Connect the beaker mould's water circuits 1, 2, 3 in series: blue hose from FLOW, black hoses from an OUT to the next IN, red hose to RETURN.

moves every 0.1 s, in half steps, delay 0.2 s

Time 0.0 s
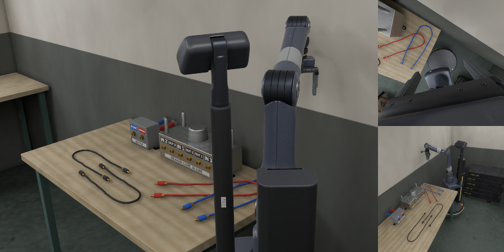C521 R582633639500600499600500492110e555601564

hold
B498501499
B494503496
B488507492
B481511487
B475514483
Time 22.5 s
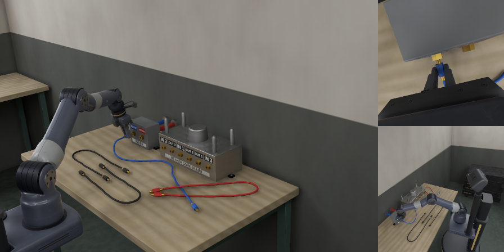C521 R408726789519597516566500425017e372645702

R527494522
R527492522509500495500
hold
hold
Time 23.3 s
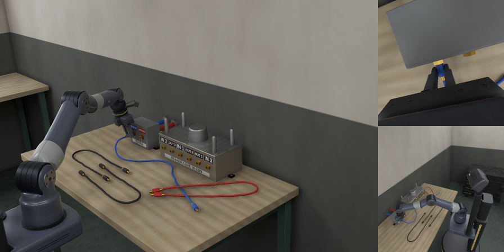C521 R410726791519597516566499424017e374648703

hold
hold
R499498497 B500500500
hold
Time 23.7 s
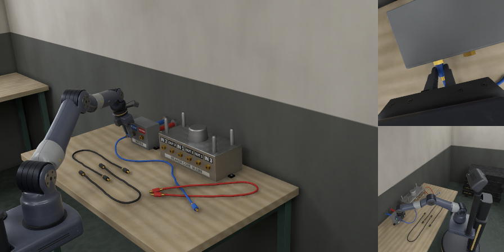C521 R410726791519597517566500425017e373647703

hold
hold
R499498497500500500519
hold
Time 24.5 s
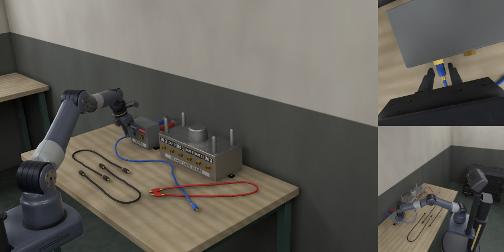C521 R410726791519597517566500425036e373647703

R492456488
R505448463500502500500
R524454432500506500500
R542468407502514501500
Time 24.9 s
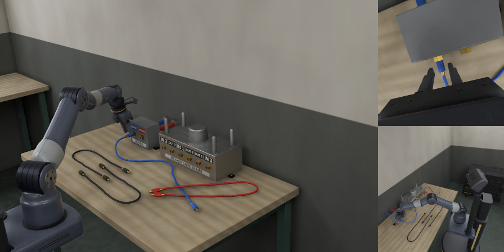C521 R409720789519597517566500424036e373644701

R552486394500522500500
R557498387500532500500
R556500389500538500500
R557498387500544500500
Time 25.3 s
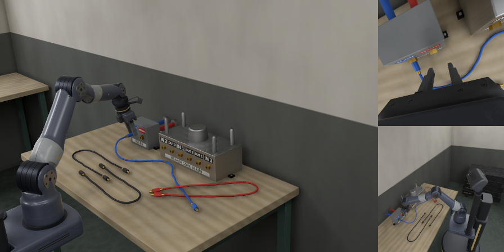C521 R419715769521597515555500417036e374629689

R558498388500548500500
R557500385500550500500
R557500387498548499500
R556498389497548501500
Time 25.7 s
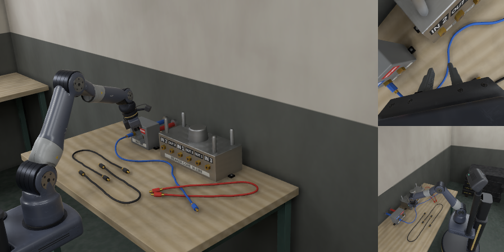C521 R432715745525597507524501403036e377621677

R556498389499548502500
R558500388500548500500
R556500389498548499500
R556498389498548499500
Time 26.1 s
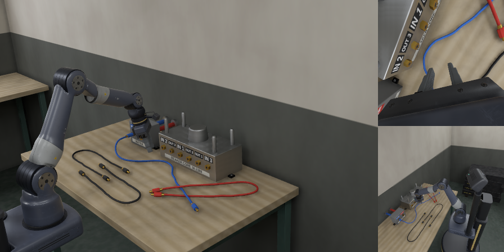C521 R446715717525597496483501401036e382615665

R556498389500548500500
R557500387500548500500
R556500389498548499500
R556500389498548499500
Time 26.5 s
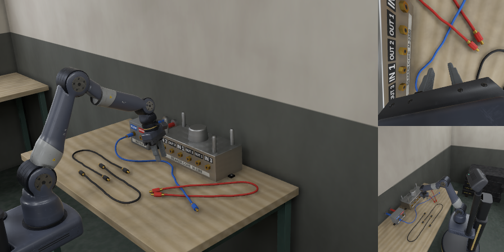C521 R457715696522597488452501412036e386614658

R555500391500548500500
R556500389500548500500
R555498391499546497500
R555500391498540499500
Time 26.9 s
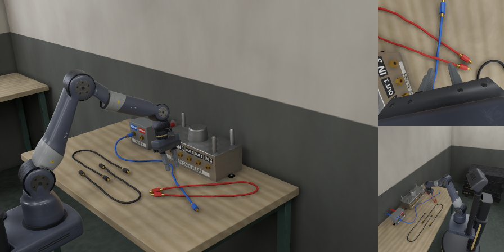C521 R469715672516597481424500435036e393616651

R555504391500534500500
R553518396500526500500
R546534407498516499500
R533544432498508499500
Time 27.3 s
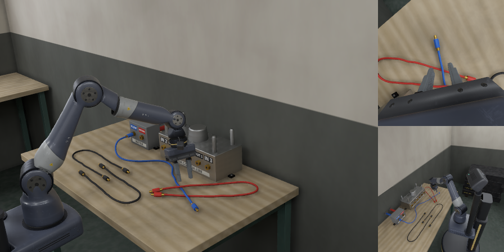C521 R483717645510597477408500462036e404621641

R520542458
R509526480
R502508494
hold
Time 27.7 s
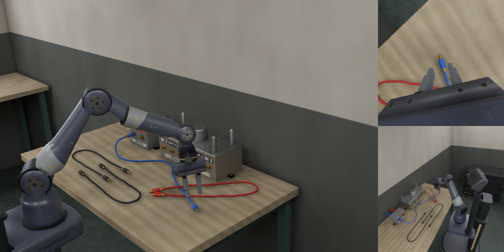C521 R488725635509597476406500465036e410625638

hold
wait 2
R497500501
hold
hold
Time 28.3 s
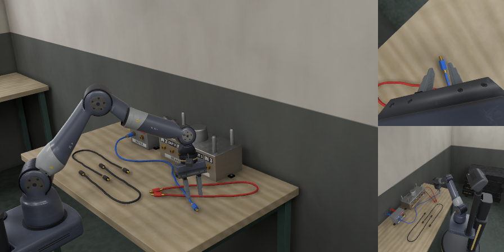C521 R489726635509597476406500465036e411626637

R498518499500500500497
R496538498
R496542498
R498534499
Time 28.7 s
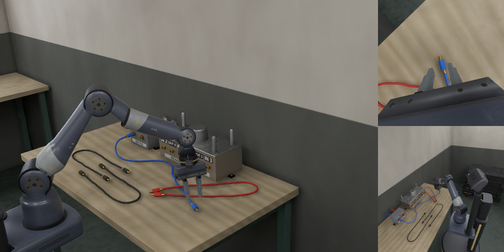C521 R488729635509597476406500465033e411626638

R500518500
hold
hold
R498510499
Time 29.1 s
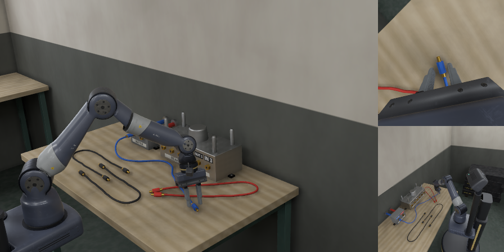C521 R488735635509597476406500465033e414629638

R498522499501500498467
R498518499
R498504499500500500500
hold
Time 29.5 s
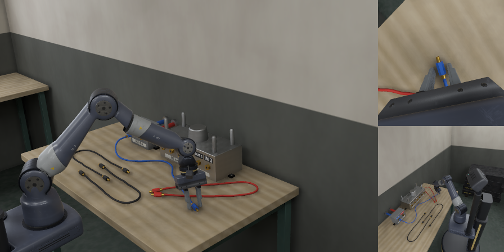C521 R488738635509597476406500465027e415630638

hold
hold
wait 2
R497474501
R495448507500498500500
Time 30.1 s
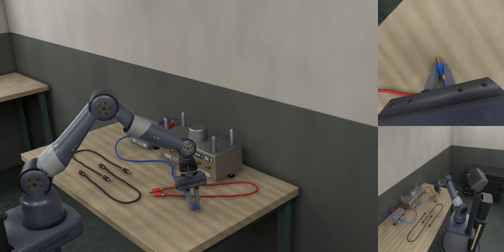C521 R488738635509597476406500465017e415630638

R489422521500486500500
R484410539500472500500
R471424564500454500500
R462452584500438500500
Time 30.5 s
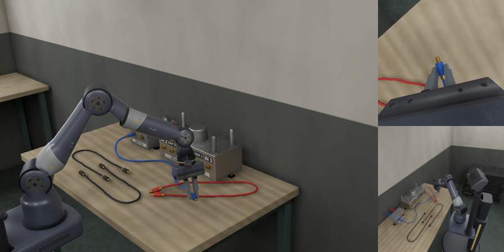C521 R486723640512597477411501455017e407623639

R458476595500428500500
R457492597500426500500
R456498599500426500500
R456498599500426500500
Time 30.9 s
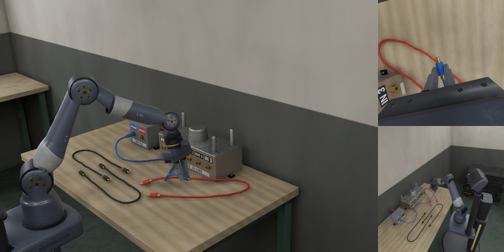C521 R479716657521596484439500421017e398617643

R456500599500428500500
R457500597500428500500
R455498596502426501500
R454498598502426501500
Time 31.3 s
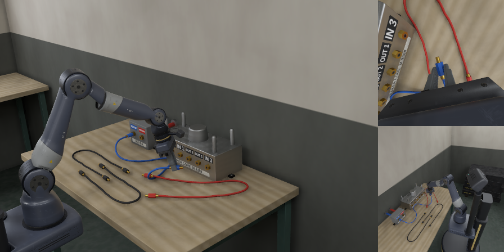C521 R469716678527596497490500400017e391613648

R455500600500426500500
R460504600500430500500
R478518599502444501500
R498532592502462501500
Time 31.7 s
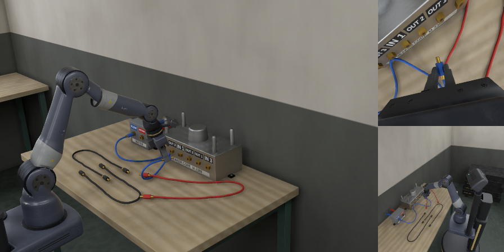C521 R459716700524596512545499411017e387613652

R513538566500480500500
R519532538
R515518517
R506504502
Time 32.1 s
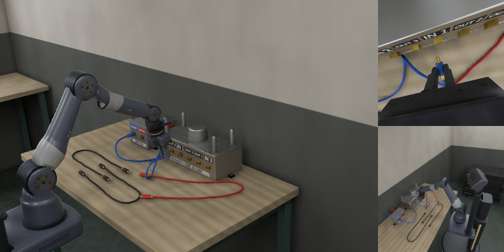C521 R460724718520596517566500425017e393621663

hold
hold
R511498494503500499500
R523498492
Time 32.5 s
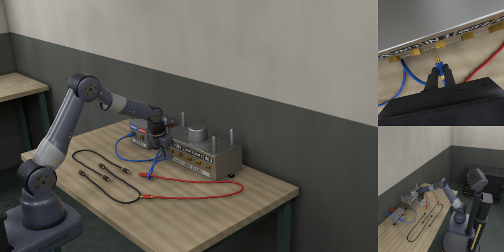C521 R461725719520596518566500425017e394621664

R523498497501502498500
R516500503501502498500
R514504504
R515506506
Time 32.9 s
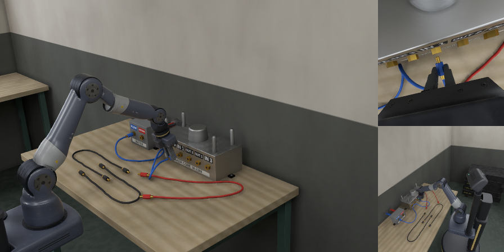C521 R465725719521596518566500424017e396623664

R512504507
R509498508
R506498507
R505498504
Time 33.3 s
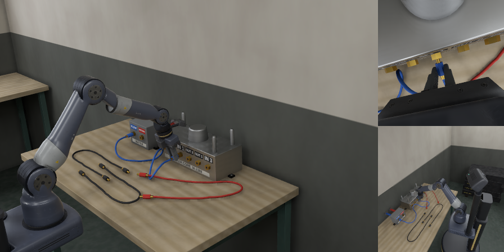C521 R468726720521596518566500425017e398625665

hold
hold
R511496509503500497500
R521496518504500495500
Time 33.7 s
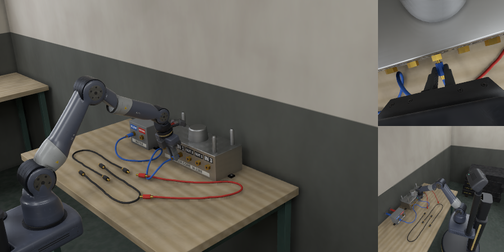C521 R468726720521596518566500424017e398625665

R526494522505500493500
R528494525508502492500
R526494522
hold
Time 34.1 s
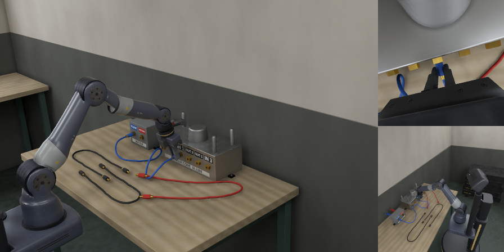C521 R469726721520596518565500424016e399627666

hold
R509498508505500493500
R497500497502500496500
R493500495
hold
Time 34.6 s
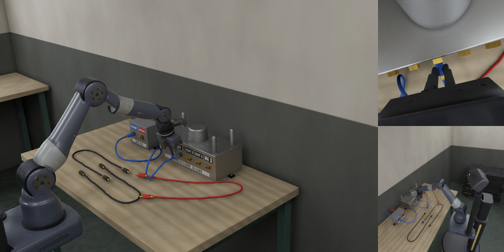C521 R469726721520596518565501424016e399627666

hold
R499498497 B500500500
hold
hold
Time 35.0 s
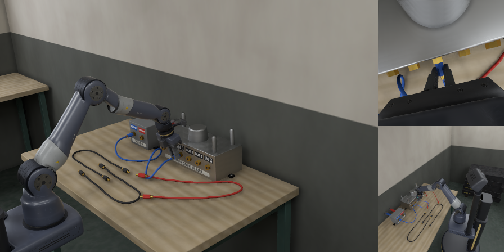C521 R469726721521596518565500424016e399626666

hold
R498498499500500500520
hold
hold
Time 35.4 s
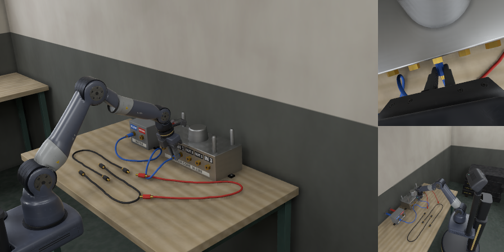C521 R469726721521596518565500424023e399626666

hold
R499496497
R494478493
R487454490
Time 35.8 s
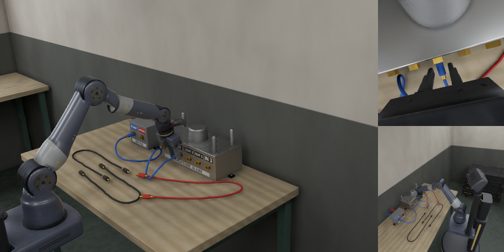C521 R469726721521596518565500424036e399626666

R454450496501490498500
R416460503500476500500
R391480512499454502500
R379498518499434502500
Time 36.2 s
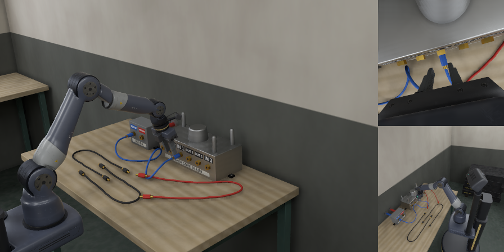C521 R462717721521596520569500428036e394621663

R377508519500424500500
R375510519500422500500
R375510519497420501500
R373510518497420501500
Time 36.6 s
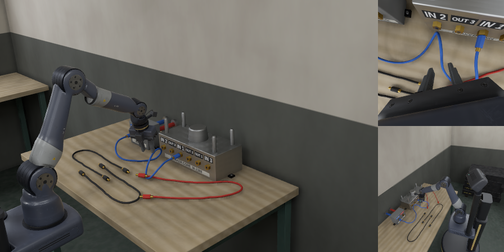C521 R432717725507596527597500477036e380612659

R375510519499420502500
R375508519499420502500
R379516518500432500500
R385524516500446500500
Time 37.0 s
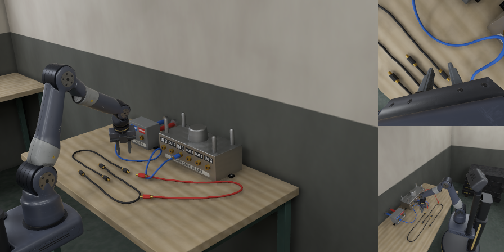C521 R408719728492596525596500529036e374610660

R408530513499464502500
R438532508499486502500
R469522502500496500500
R489508500
